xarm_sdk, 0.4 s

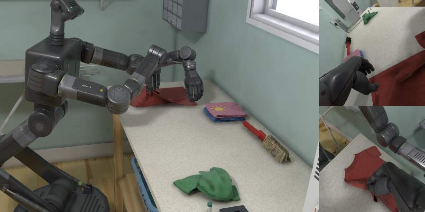R 454 93 946, 3 -10 -99, -30 95 -10, 0, tips 14 35 125, 22 47 125, 4 49 126, -13 47 122, -28 49 109. L 654 139 901, 1 -1 -100, -39 92 -1, 38, tips 15 -20 125, 21 -73 125, 4 -73 125, -12 -73 122, -28 -74 109. Base. Camera 677 -1661 1638, -9 91 -40, 99 11 3
right.set_servo_cartesian([454.3, 93.1, 945.6, -174.0, 0.1, -162.5])
right.set_gripper_position(0)
right.move_thumb(14.0, 34.7, 125.2)
right.move_index(22.3, 47.2, 124.5)
right.move_middle(3.7, 48.9, 125.6)
right.move_ring(-12.8, 46.9, 121.7)
right.move_little(-27.9, 49.3, 109.4)
left.set_servo_cartesian([653.9, 139.0, 900.6, -179.2, 0.1, -157.3])
left.set_gripper_position(335)
left.move_thumb(14.7, -20.1, 124.7)
left.move_index(21.2, -72.9, 125.4)
left.move_middle(3.8, -72.9, 125.2)
left.move_ring(-12.3, -72.8, 122.1)
left.move_little(-28.0, -74.2, 109.5)
base.move(0.0, 0.0, 0.0)

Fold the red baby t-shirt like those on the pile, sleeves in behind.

right.set_servo_cartesian([454.2, 93.0, 945.6, -174.0, 0.1, -162.5])
right.move_thumb(17.1, 56.8, 117.3)
right.move_index(20.2, 39.3, 120.9)
right.move_middle(4.5, 43.1, 122.7)
right.move_ring(-12.8, 47.1, 121.7)
right.move_little(-27.9, 49.2, 109.4)
left.set_servo_cartesian([654.2, 139.5, 880.9, -179.0, 0.2, -157.2])
left.set_gripper_position(281)
left.move_thumb(15.2, -22.7, 124.8)
left.move_index(21.2, -70.9, 125.9)
left.move_middle(3.8, -71.9, 125.2)
left.move_ring(-12.3, -72.0, 122.0)
left.move_little(-27.9, -73.6, 109.5)
base.move(-0.1, -0.1, 0.0)
